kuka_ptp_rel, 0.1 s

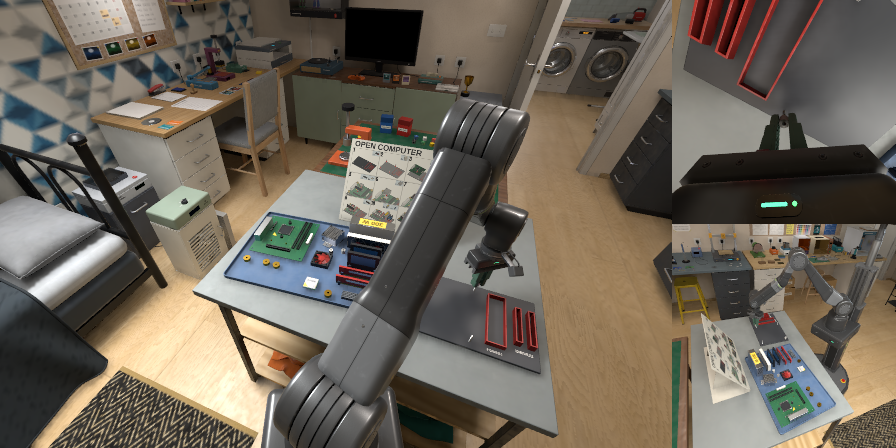R joints 41 57 74 0 50 -53, 452 -425 55, 0 0 -100, -21 98 0, 12. Torso joints 474. Base. Camera -84 -5 744, 76 -2 -65, -3 -100 0

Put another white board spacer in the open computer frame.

PTP_REL {A1 -0.01, A2 0.64, A3 0.03, A4 0.00, A5 -0.67, A6 0.01}
GRIP(0.3)
